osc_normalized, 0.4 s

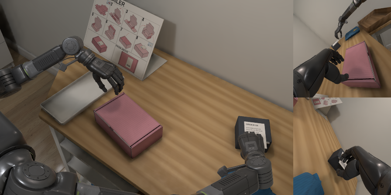R 643 -455 100, 44 6 -89, 63 69 36, 31, tips 15 24 124, 21 70 125, 4 70 125, -12 71 121, -28 73 109. L 488 67 155, 8 -30 -95, -25 92 -31, 46, tips 15 -16 124, 21 -78 126, 4 -78 126, -12 -78 122, -27 -80 109. Base. Camera -38 -626 1047, 49 46 -74, 68 -73 -1

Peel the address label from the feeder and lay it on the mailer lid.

[0.184, -0.127, -0.093, 0.040, -0.233, -0.234, 0.35, 0.000, 0.000, 0.000, 0.000, 0.000, 0.000, 0.000, 0.000, 0.000, 0.000, 0.000, 0.000, 0.000, 0.000, 0.000, 0.002, 0.001, -0.001, 0.000, 0.000, 0.000, 0.04, 0.000, 0.000, 0.000, 0.000, 0.000, 0.000, 0.000, 0.000, 0.000, 0.000, 0.000, 0.000, 0.000, 0.000, 0.000, 0.000, 0.000, 0.000]
